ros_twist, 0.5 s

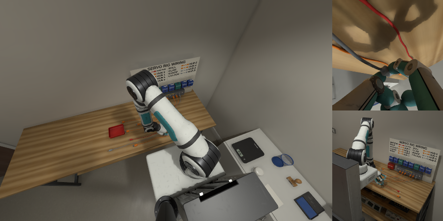R 391 3 51, 3 -65 -76, 3 -76 65, 38, tips 0 28 100, 13 -3 146, 16 22 108, -15 20 107, -11 -2 145. Camera 10 166 949, 53 -19 -82, -33 -95 0

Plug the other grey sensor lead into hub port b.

twist: {linear: {x: 0.004, y: -0.273, z: 0.022}, angular: {x: -0.01, y: -0.01, z: 0.37}}
gripper: {position: 0.038}
thumb: {thumb_x: 0.000, thumb_y: 0.000, thumb_z: 0.000}
index: {index_x: 0.000, index_y: 0.000, index_z: 0.000}
middle: {middle_x: 0.000, middle_y: 0.000, middle_z: 0.000}
ring: {ring_x: 0.000, ring_y: 0.000, ring_z: 0.000}
little: {little_x: 0.000, little_y: 0.000, little_z: 0.000}
